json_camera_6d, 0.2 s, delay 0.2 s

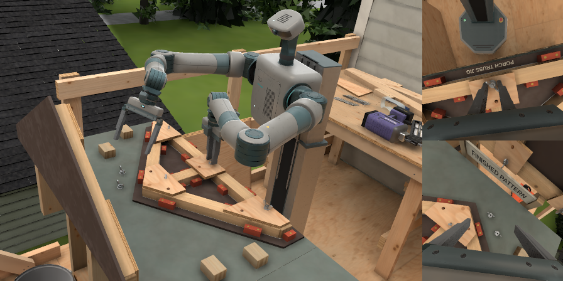R -298 12 1579, -36 92 16, -89 -39 22, 128. L 3 76 1709, -9 86 50, 53 46 -71, 28. Base. Camera 977, 9 -87 -49
{"right": {"position": [-0.298, 0.012, 1.579], "rotation": [-0.267, 0.060, -0.962, -0.893, -0.391, 0.224], "gripper": 0.128}, "left": {"position": [0.003, 0.076, 1.709], "rotation": [0.842, -0.198, 0.502, 0.532, 0.464, -0.708], "gripper": 0.028}, "base": [0.000, 0.000, 0.000]}

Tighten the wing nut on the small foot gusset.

{"right": {"position": [-0.298, 0.012, 1.579], "rotation": [-0.267, 0.060, -0.962, -0.893, -0.392, 0.224], "gripper": 0.128}, "left": {"position": [0.004, 0.075, 1.709], "rotation": [0.851, -0.191, 0.489, 0.517, 0.468, -0.717], "gripper": 0.048}, "base": [0.000, 0.000, 0.000]}
